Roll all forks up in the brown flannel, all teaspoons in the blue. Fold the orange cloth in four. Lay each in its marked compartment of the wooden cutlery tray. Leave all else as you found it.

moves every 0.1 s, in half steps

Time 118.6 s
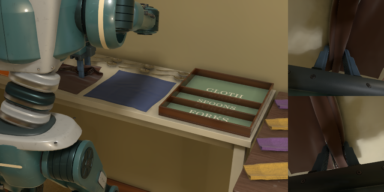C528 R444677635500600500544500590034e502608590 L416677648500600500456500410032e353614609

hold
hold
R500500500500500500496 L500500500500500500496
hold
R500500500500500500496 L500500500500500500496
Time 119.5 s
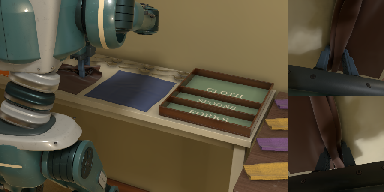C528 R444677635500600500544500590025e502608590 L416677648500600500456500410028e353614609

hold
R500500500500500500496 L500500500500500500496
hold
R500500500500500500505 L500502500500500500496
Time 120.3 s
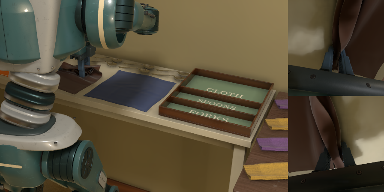C528 R444677635500600500544500590025e502608590 L417677648500600500456500410014e353614609

hold
L500502500500500500496
hold
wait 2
R500500500503500499500 L499500502503500499500
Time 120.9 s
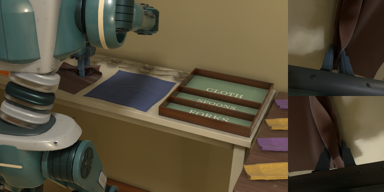C528 R444677635500600500544500590025e502608590 L416677648500600500456500410013e353614609

R500498500505500498500 L499498502505500498500
R500494500509500495500 L499496502510500496500
R502492501513498495500 L500494500513500495500
R502492501516498492500 L500492500516500493500
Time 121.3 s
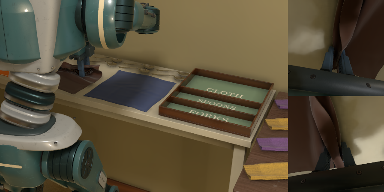C528 R444676635503600507544493590025e503607590 L417676649503600507457508410013e349614608

R501490503517500490500 L501492503516500492500
R501490503519500491500 L501492503519500491500
R501492503519500491500 L501492503519500491500
R500492500521500491500 L500492500522502489500
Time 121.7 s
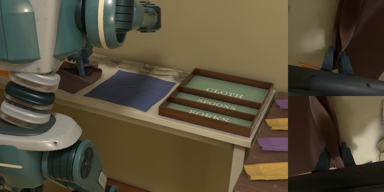C528 R444674636510597521542477588025e504606590 L417674649510597521458523412013e344614605

R499492502522500489500 L500494500522502488500
R501490503524500488500 L501494503525500486500
R501490503527500487500 L501494503527500487500
R500492500530500484500e487492505 L500492500529500486500
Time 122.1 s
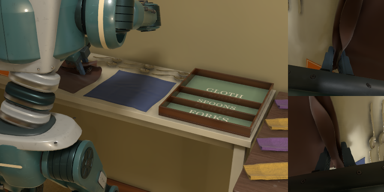C528 R445673636519590538539457581025e503605590 L417673650519590539460543419013e337616601

R500492500532500485500 L500492500530500484500
R499492502530500484500 L500492500530500484500
R500492500529500486500 L502494501530500484500
R500492500529500486500 L502494501530500484500
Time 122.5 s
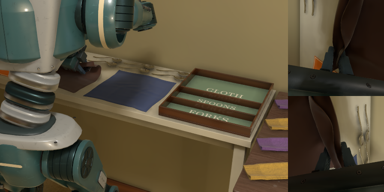C528 R445671636528576558533435569025e499605591 L417671650528576558467565431013e330619595

R500494500529500486500 L500494500529500486500
R498494499529500486500 L500494500529500486500
R498494499529500486500 L500494500532500485500
R498492499530500484500 L501492498533500483500
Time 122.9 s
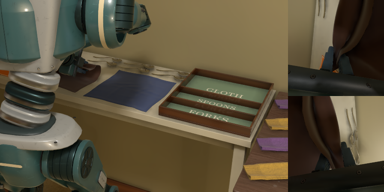C528 R445670636536558573525418552025e494608591 L417670650536558574475582448013e326625587

R498492499532500485500e465510501 L501492498532500485500
R498494499529500488500e468510500 L501492498529500486500
R498494499524500488500 L501494498525500486500
R499496497516500492500 L501496498519502491500
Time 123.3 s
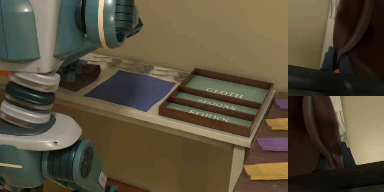C528 R444669636541536584516407533025e487610591 L417669649540537584484593467013e325631579

R499498497511500494500 L502498496511502494500
L501498498505500498500e500500500
hold
hold
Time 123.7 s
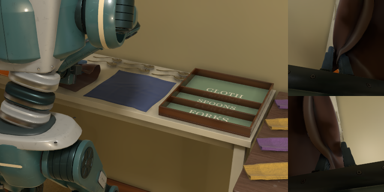C528 R444668636542531585513405528025e485611591 L417668649542531585486595472013e325632578

R499500502500500500500
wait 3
R498500499500500500506
hold
R500500500500500500517
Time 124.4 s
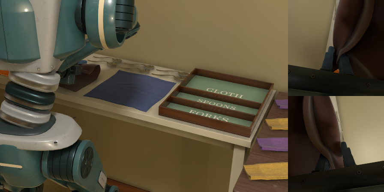C528 R444668636542531586513405528030e485612591 L417668649542531585486595472013e325631578

hold
R501498498
hold
R499500497
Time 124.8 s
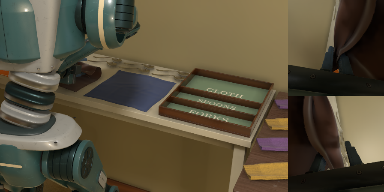C528 R444668636542531586513405528042e485611591 L417668649542531585486595472013e325631578

R495500491
R491496481497500501500
R487492473497500503500
R487492469495500502500
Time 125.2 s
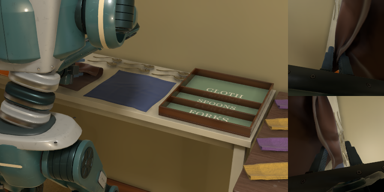C528 R442667632541532585514405529042e485612591 L417668649542531585486595472013e325631578

R485492468495500502500
R485490474495500502500
R492488484492500503500e498490504
R497486492490500504505
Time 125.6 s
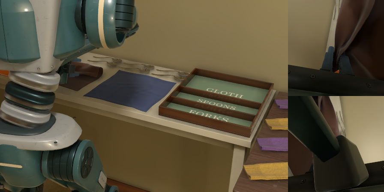C528 R440665626540539583517408535042e484611591 L417668649542531585486595472013e325631578

R498486499486500507500
R500486500481502509504
R502482501478502511500
R500482500473500513503
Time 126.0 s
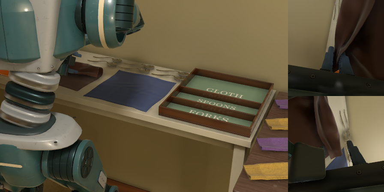C528 R439661626537554576523416548053e489608592 L417668649542531585486595472013e325631578

R502482501471500514500
R502482501470500516503
R500484500468500515500
R499488497468500515504
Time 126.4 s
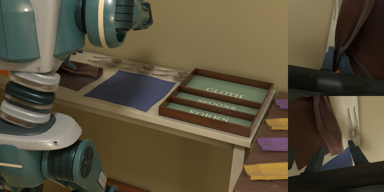C528 R440658626531572562531431565056e497605592 L417668649542531585486595472013e325631578

R501492498468500515500e527488498
R502494501470500516500e527488498
R500496504470500516500
R502500505470500516500
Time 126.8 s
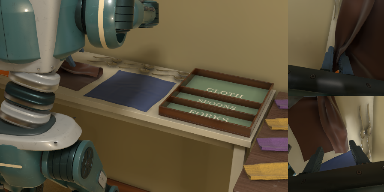C528 R439656626520589541539455580060e502603591 L417668649542531585486595472013e325632578

R505502509468500515500
R508502512465500516500
R508502516465500516500
R508502516467500517500
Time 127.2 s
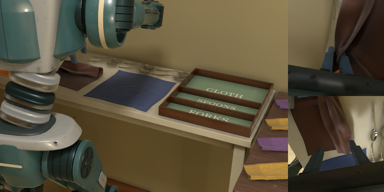C528 R441656629510598519542479588060e506603590 L417668649542531585486595472013e325631578

R508500516467502517500
R510500517468502515500
R508500516470500516500
R507500516472500515500
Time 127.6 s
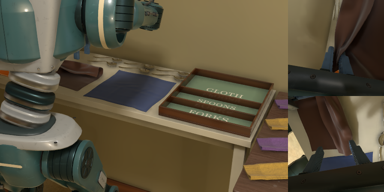C528 R443656633496600492544510589060e505604590 L417668649542531585486595472013e325631578

R506500511476500512500
R503500508477500510500
R502506505479500509500
R502512505484500508500
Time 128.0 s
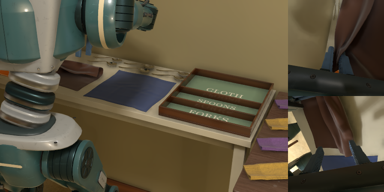C528 R444657634488596475542528586060e500604591 L417668649542531585486595472013e325631578

R503512503486500507500
R502510501491500505500
hold
R500502500
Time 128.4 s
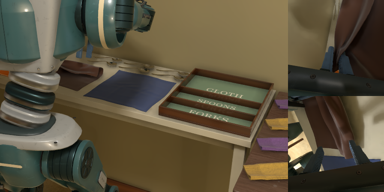C528 R444659635485594470541534585060e498606592 L417668649542531585486595472013e325631578

hold
hold
hold
hold
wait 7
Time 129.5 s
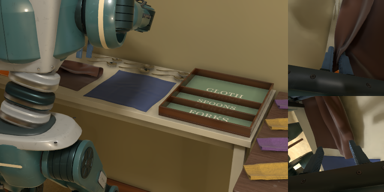C528 R444659635485594470541534585060e498606591 L417668649542531585486595472013e325631578

hold
hold
hold
hold
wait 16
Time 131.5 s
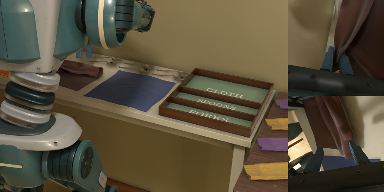C528 R444659635485594470541534585060e498606591 L417668649542531585486595472013e325631578

hold
hold
hold
hold
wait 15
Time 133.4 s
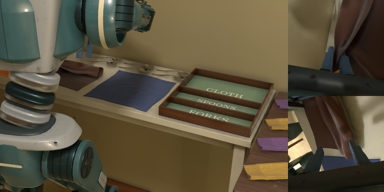C528 R444659635485594470541534585060e498606591 L417668649542531585486595472013e325631578

hold
hold
hold
hold
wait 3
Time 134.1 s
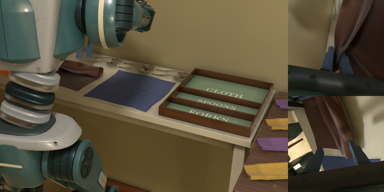C528 R444659635485594470541534585060e498606591 L417668649542531585486595472013e325631578

hold
R500502500
R501506503
R502512505503500499497
